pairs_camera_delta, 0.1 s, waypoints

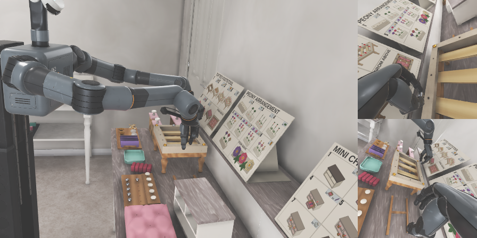R 29 98 1315, -8 95 31, 30 -28 91, 42, tips 17 17 124, 26 76 124, 6 76 125, -13 40 66. L 85 18 1754, -2 92 39, -79 -26 56, 2, tips 16 -33 123, 25 -59 125, 6 -45 64, -14 -42 57. Base. Camera 759, 8 -95 -32

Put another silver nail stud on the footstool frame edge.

R: position x=+0 y=-1 z=+0 rotation rx=-0.3 ry=+0.5 rz=+0.2 grip=+1 thumb thumb_x=+0 thumb_y=+0 thumb_z=+0 index index_x=+0 index_y=+0 index_z=+1 middle middle_x=+0 middle_y=-1 middle_z=+0 ring ring_x=+0 ring_y=+1 ring_z=-1 | L: position x=+0 y=+13 z=+4 rotation rx=+2.7 ry=-0.1 rz=+0.9 grip=-1 thumb thumb_x=+4 thumb_y=-9 thumb_z=-3 index index_x=-1 index_y=+10 index_z=-4 middle middle_x=+0 middle_y=+0 middle_z=+0 ring ring_x=+0 ring_y=+0 ring_z=+0 | base forward=+0 left=+0 turn_left=+0.0
